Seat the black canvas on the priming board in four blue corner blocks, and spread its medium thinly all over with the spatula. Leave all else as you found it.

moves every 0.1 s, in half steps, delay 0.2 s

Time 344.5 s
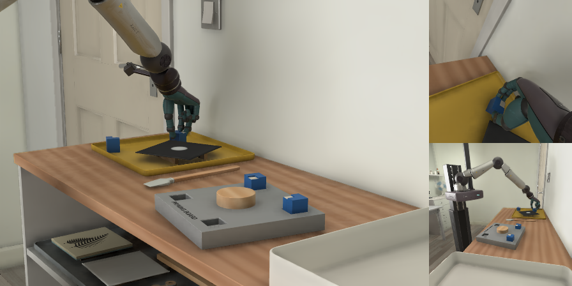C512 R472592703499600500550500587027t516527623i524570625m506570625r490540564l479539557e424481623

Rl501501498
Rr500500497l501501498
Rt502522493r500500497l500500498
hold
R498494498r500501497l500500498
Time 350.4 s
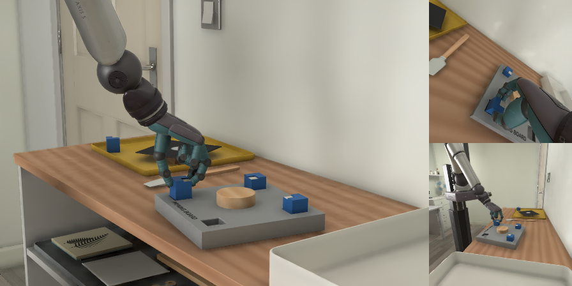C512 R481586566500600501591500542026t516527623i524569625m507569625r490542556l478542551e429455525

Rt500499500i500501500m500501500r500499500
Rt500497500i501503500m500503500r500499500
Rt499496500i500505500m500505500
hold
Rt500496500i500502500m500502500r500500502l500499501
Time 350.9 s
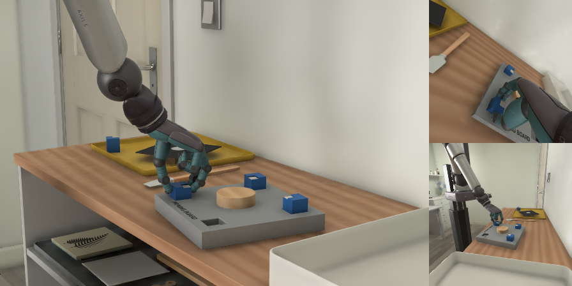C512 R481588566500600501591500542031t516525624i524571625m507571625r490542556l478542551e431457524

R498498500t500497501r500500504l500498504
Rt500497501r500499503l501497504
Rr500499506l501498505
Rl500500503
Rm500501500r500500504l500500503
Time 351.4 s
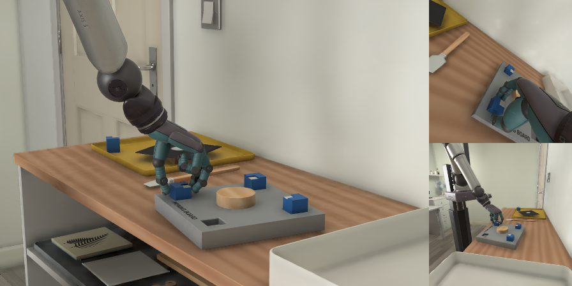C512 R481588565500600501591500542039t515520624i524574625m507574625r490541560l478540554e431457524

Rr500500502l500500503
Rr500500502
Rr500500502
R498496500l501500501
R498476500
R496454504t500499500i500501500
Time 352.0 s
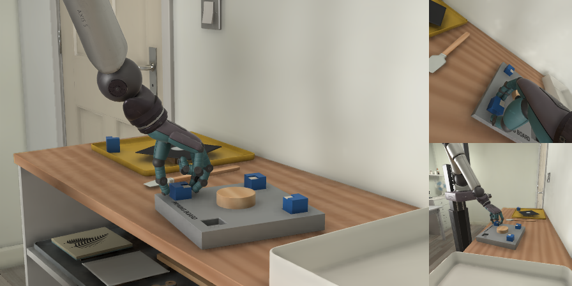C512 R481588565500600501591500542040t515519624i524574625m507575625r490540566l478539559e431457524

R490436519
R480434542500502500500
R465450576500504500500
R454472605500506500500
R444488626500506500500
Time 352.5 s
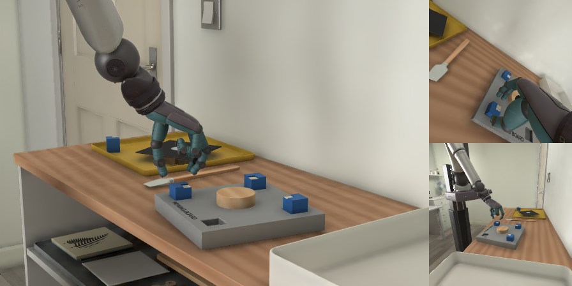C512 R479578571500600502591500541041t515518624i524575625m507575625r490541566l479539560e425448531

R441494634500506500500
R439496635498506500500
R439498635498506500500
R439498635498506500500e477492639
R437498635500506498500e471498631
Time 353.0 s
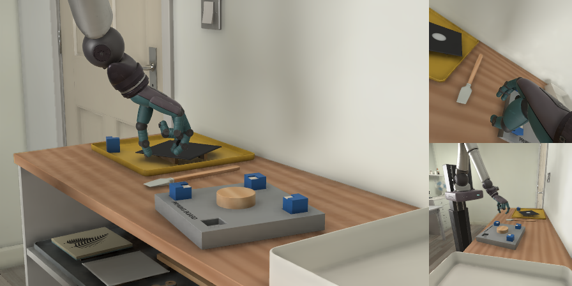C512 R469577597499600501593500537041t515518624i524575625m507575625r490541566l479539560e425442560

R437500635500506500500e462502626
R437500635500506500500e454504623
R437500637500508500500e447508618
R437498637e444510608
R437498635500508500500e445514600
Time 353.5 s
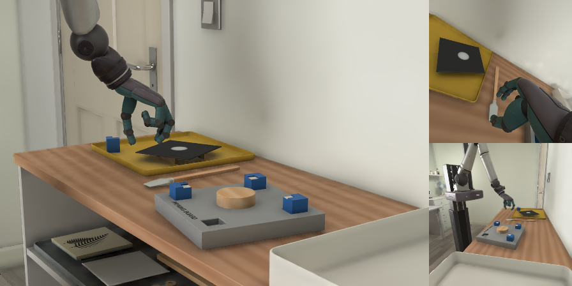C512 R458577624500600501594500533041t515518624i524575625m507575625r490541566l479539560e419442585

R437498635500506500500e450518589
R437498635500508500500e458524580
R435498635
R437498635500506500500
R437498633498506500500
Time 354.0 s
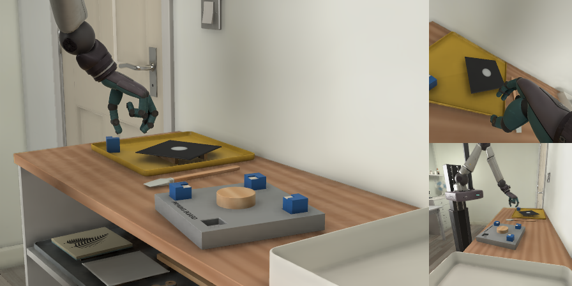C512 R447577651500600501596500528041t515518624i524575625m507575625r490541566l479539560e410446602

R437500633500508500500
R436502631500508500500
R443512616
R453526597500504500500
R468538565
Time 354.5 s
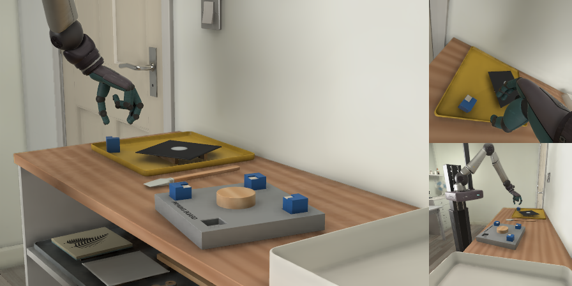C512 R436577678500600500597500524041t515518624i524575625m507575625r490541566l479539560e407455615

R482542538500502500500
R491532515
hold
hold
hold
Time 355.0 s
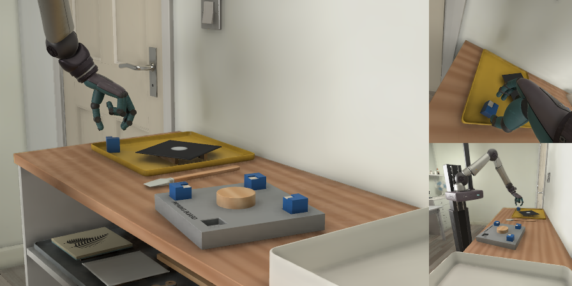C512 R432584687500600499597500523041t515518624i524575625m507575625r490541566l479539560e407463622

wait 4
R498498496
hold
hold
hold
R500514498
R500530498
R500544498
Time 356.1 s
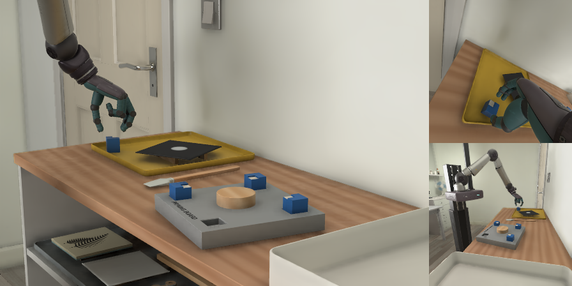C512 R432584686500600500597500523041t515518624i524575625m507575625r490541566l479539560e407463623

R498546498
R498532498e494524519
hold
hold
Rt500506500i500494500m500495500
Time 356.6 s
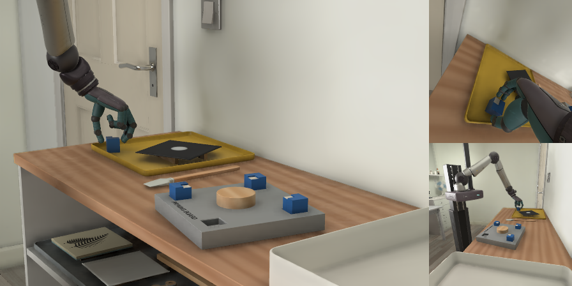C512 R432592687500600500597500523041t515518624i524575625m507575625r490541566l479539560e407468626

Rt500503500i499499500m499499500
Rt500511498i499496499m499496499r500500498l500500499
Rt500504500i500495500m500496500r500499500l500499500
Ri500496500l500499500
Rt500498501i500501501m500501501r500500501l500500501
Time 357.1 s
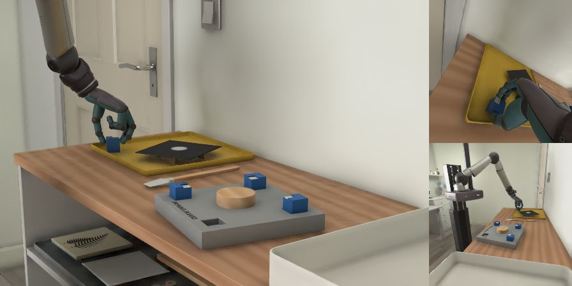C512 R432592686500600500597500523030t515526624i523571625m506571625r490540565l479539559e407468626

Rt501510497i499499499m500498499r500501499l500501499
Rt502520494i499494498m499494497r500500497l501500497
Rt502524492i499489497m500489496r500500497l501500497
Rt501520494r500500497l501501497
Rt501520494i499487497m500488496r500500497l501501497
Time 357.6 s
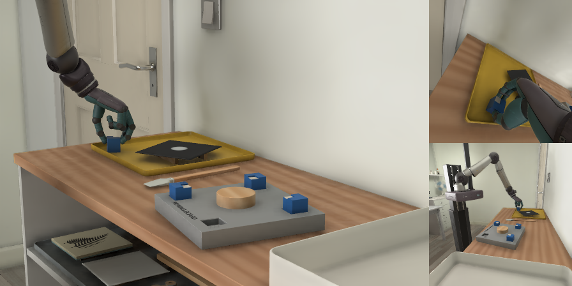C512 R432592686500600500597500523027t516528623i523570625m506570625r490540564l479539557e407468626

Rr500500497
Rt502521493r500500497l500500498
Rt502522493r500500497l500500498
hold
R498494498r500501498l500501498
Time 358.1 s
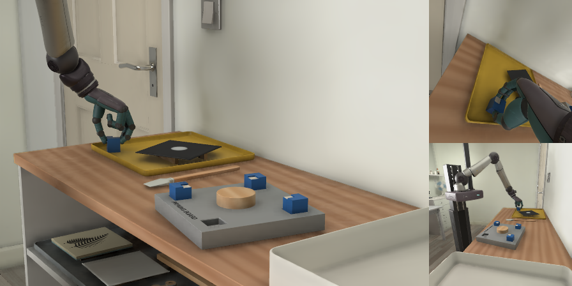C512 R432592686500600500597500523026t515528624i524569625m507569624r490540559l479540553e407468626

R498474498
R500450496
R505420485r499501499l500501499
R511404471
R524412439500498500500
R539434406r500501499
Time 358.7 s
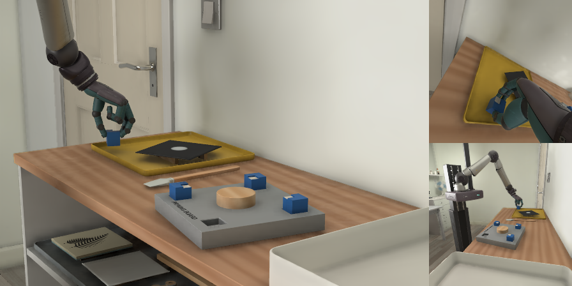C512 R433584686500600500597500523026t515528624i524569625m507569624r490541557l478541552e407461621

R552462378500496500500e505432427
R559482364500496500500
R560492357500494500500
R560498355
R560498353500496500500
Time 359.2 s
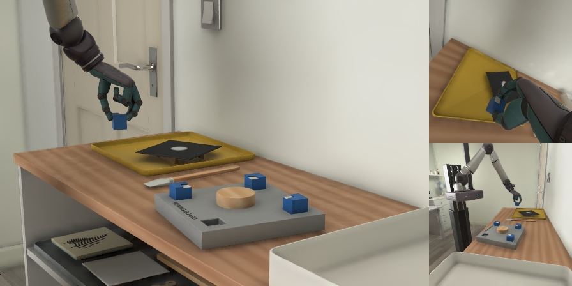C512 R441574666500600500597500525026t515528624i524569625m507569624r490542556l478541551e408448607

R558500354500496502500
R560498353498494502500
R560500353
R560498355500494500500
R558500354
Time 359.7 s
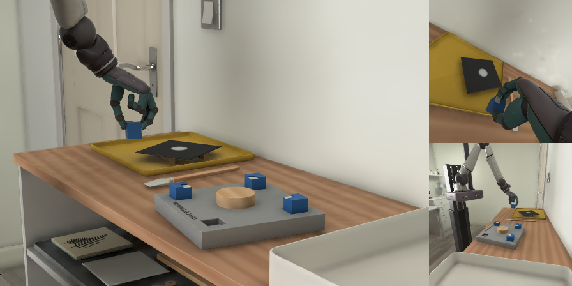C512 R453574638500600500596500528026t515528624i524569625m507569624r490542556l478541551e411441593

R558498356500494500500
R558500356
R558500356500494500500
R560498355500494500500
R560498353
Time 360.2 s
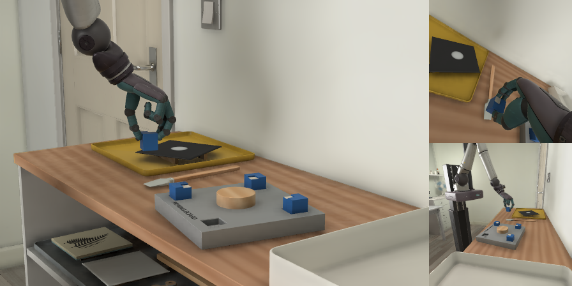C512 R464574610499600500595501531026t515528624i524569625m507569624r490542556l478541551e420440573

R560498353500494498500
R560498353
R560500353500494500500
R562498353
R562500353500496500500
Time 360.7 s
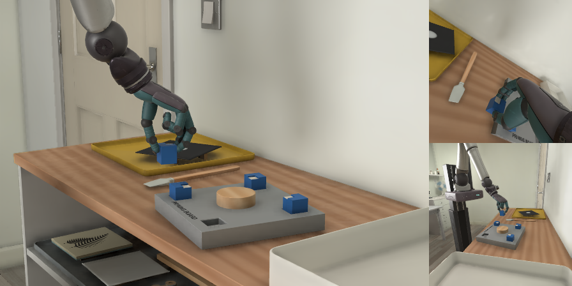C512 R476574582500600500594500535026t515528624i524569625m507569624r490542556l478541551e423442545

R562498353500496498500
R560498353500494498500
R560498353
R558500356500496500500
R552516372500496500500
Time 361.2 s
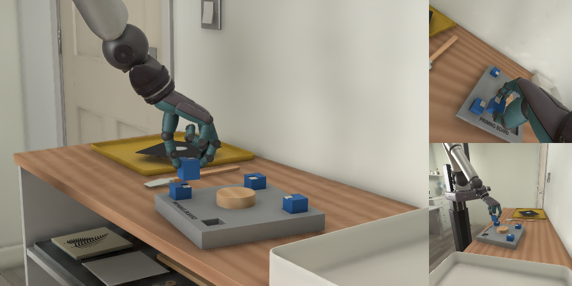C512 R488574553499600500592501538026t515528624i524569625m507569624r490542556l478541551e418451516

R542532395
R527548431
R514550460
R505538485
R500520496500500498500
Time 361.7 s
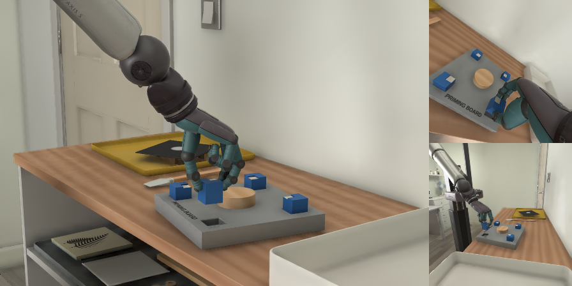C512 R496579531499600500592501540026t515528624i524569625m507569624r490542556l478541551e415465498

hold
R498502500
hold
hold
hold
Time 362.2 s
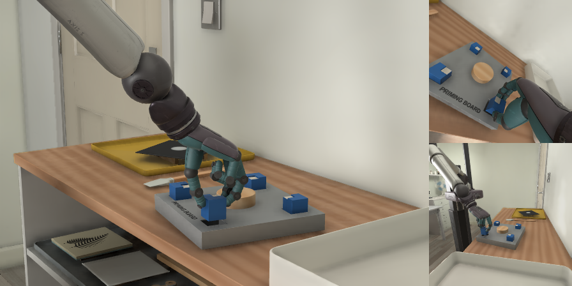C512 R497583530500600500592500540026t515528624i524569625m507569624r490542556l478541551e416467497

hold
R498498502
R498498504
hold
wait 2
R498506500
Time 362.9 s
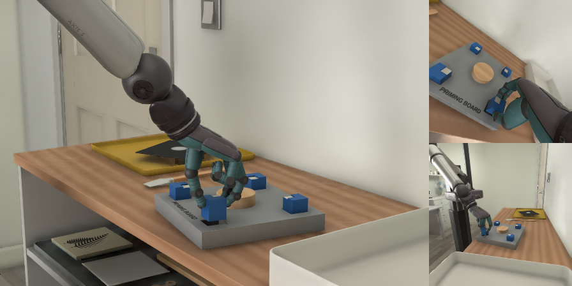C512 R497583531500600500592500540026t515528624i524569625m507569624r490542556l478541551e416467497

R498512498
R500518498
R500520498502500498500
R498522500
R498520500t502517495i499492498m499492497
R498514500t500506499i500497500m500497500
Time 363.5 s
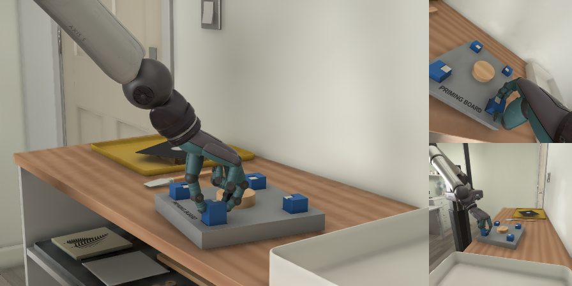C512 R497586530500600500592500540026t515528624i524569625m507569624r490542556l478541551e417470496

Rt500499500i500501500m500501500
Rt500497500i500503500m500503500
Rt500496500i500504500m500505500
hold
Rt500496500i500501500m500501500r500499501l500499501
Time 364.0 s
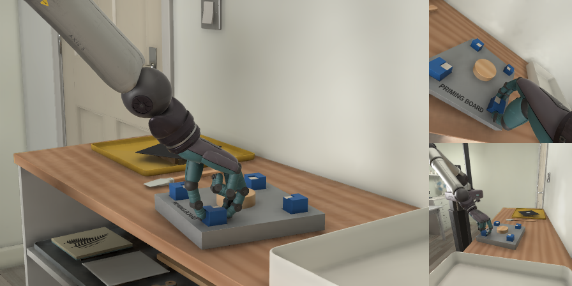C512 R497589530501600501592499540031t516525624i524571625m507572625r490542556l478541551e417472495

Ri500501500r500497503l501498503
Rt500497500m500500501r500499506l501498506
Rm500501500r500499505l500500504
Rm500501500l500500502
Rr500500502l500500502
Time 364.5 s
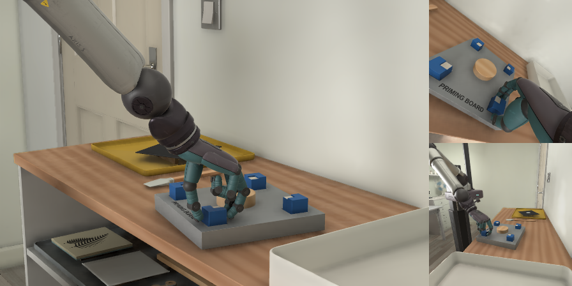C512 R497589530501600501592499540038t515521624i524574625m507574625r490540561l479539555e417472495

Rr500500502
Rr500500502
Rr500500502l500500502
R498496500r500500502
R498476500
R496454504t500505500i500495500m500495500l501500501
R492430519502498498500t500511500i500489500m500489500
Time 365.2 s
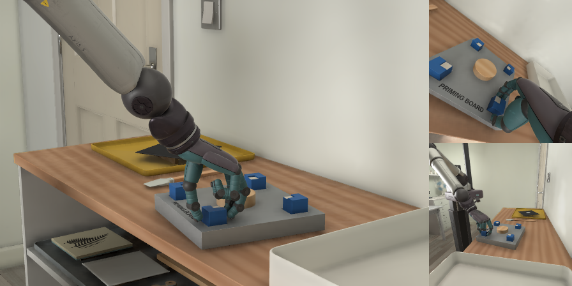C512 R497588530501600501592499540039t515520624i524574625m507575625r490540566l478539559e417471495

R484422540505496493500m500489500
R473436573511490489500t500505499i499498499m499498499l500500499
R462462604516484482500t500501500i500497500m500497500l500499500
R456484625520480480500t500501500i500498500m500498500
R453496637522478478500t501511498i499493499m500492499r500501498l500500498
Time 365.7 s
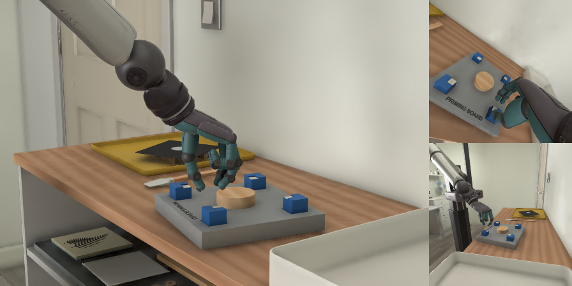C512 R494576539506600505590493544021t516530623i523565625m506566624r490540566l479539559e411464496

R451498639524480478500t499502500i500499500m500499500r500500501l500501500
R449500642524480476500t500505499i500497499m500497499r500500499l500501500e517568468
R449498642524478476500t499494502i501503501m500502501r500500501l500500501
R449500640524478476500t500502500i500499500m500498500r500500499
R451500639524478476500t500497501i500502501m500502501r500500501
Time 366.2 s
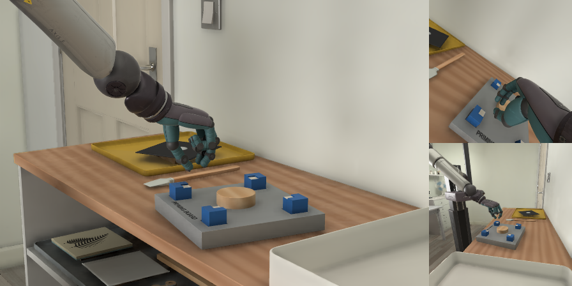C512 R487576567519596521580472554011t515534623i524561624m506561624r490540565l478539559e413475491

R451500639524480478500
R451500641524478478500
R451500641524478478500
R451502639524478476500
R449502640524480476500
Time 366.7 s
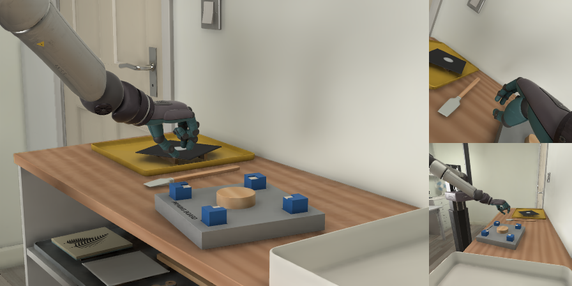C512 R479575596530587539565452558015t515532624i524562625m506562625r490540566l478539559e423493490

R449502640522480476500e567620548
R451502641522478478500
R451502641522478478500
R453506639524478478500
R455520633522480478500
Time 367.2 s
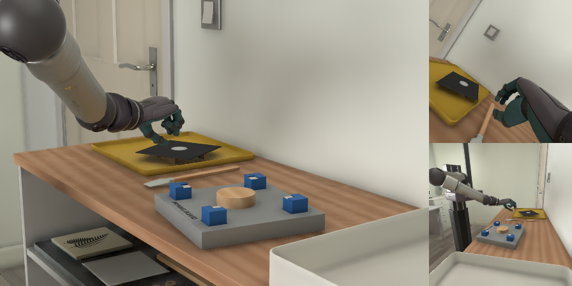C512 R471576624536575556547434558015t515532624i524562625m506562625r490540566l478539559e437515499

R458538623522482480500e526636582
R465562596516486482500e509628571
R474578567513490487500e506598564
R482580538e509558553
R488570519e510532541
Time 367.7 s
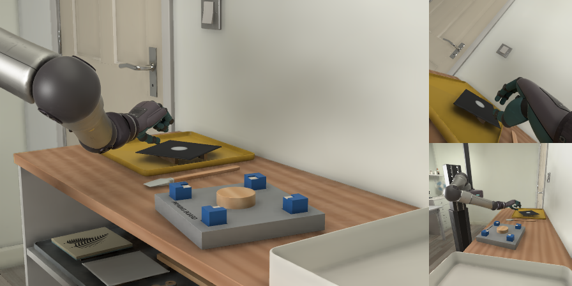C512 R464583647538562569531421554015t515532624i524562625m506563625r490540566l478539559e443539514

R493546507
hold
hold
hold
hold
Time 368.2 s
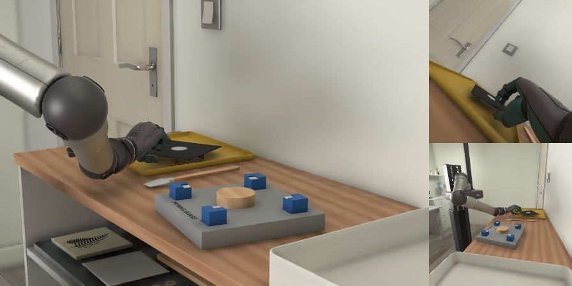C512 R463592650538560570529420553015t515532624i524562625m506563625r490540566l478539559e444544519

hold
hold
R500498498
R500498496
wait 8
R503504510
R508508519
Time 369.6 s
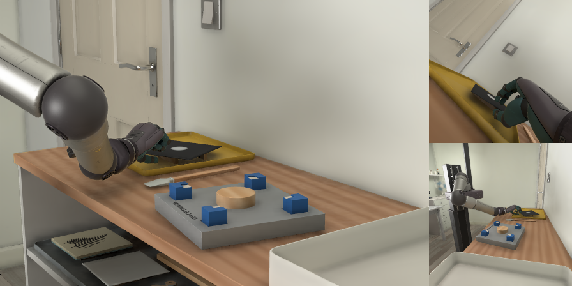C512 R463592649538560570529420553015t515532624i524562625m506563625r490540566l478539559e444543519

R513510527
R515508529e520494536
R515504531e524486542
R515500529e526480544
R510498521
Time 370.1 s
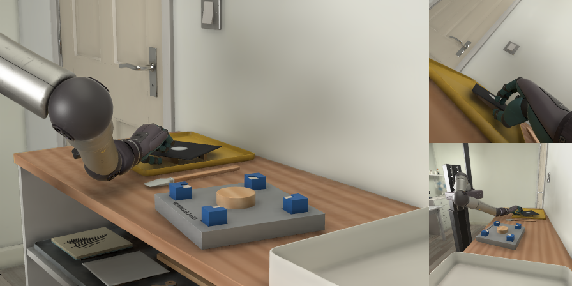C512 R466594654538560570529420553015t515532624i524562625m506563625r490540566l478539559e446544524

hold
R500498504
Rt500505500i500495500m500495500
hold
Ri500495500m500495500
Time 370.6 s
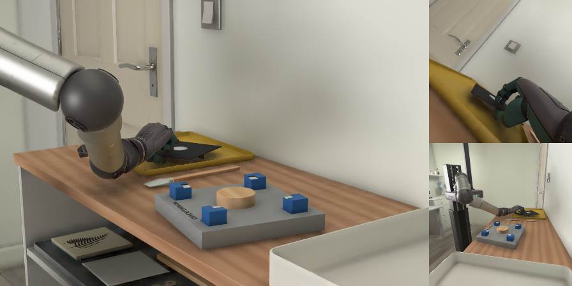C512 R467594657538560570529420553015t515532624i524562625m506562625r490540566l478539559e449542528

Rt500504500i500494500m500495500
Rt500499500i500494500m500499500
Rt500504499i499498499m500498499
Rt501511496i499497498m499496497r500500497l501500498
Rt502518494i498495497m499494497
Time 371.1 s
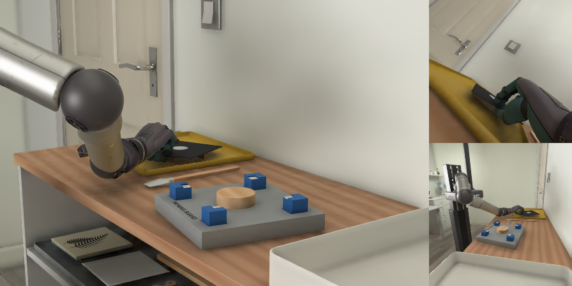C512 R467594657538560570529420553007t515533625i524555626m507557625r490540566l478539559e449542528

Rr500500497l501501497
Ri499494498m500492497r500500497
Rr500500497l501500498
Rt501514495r500500497l500500498
Rm499491496r500500497l500500498
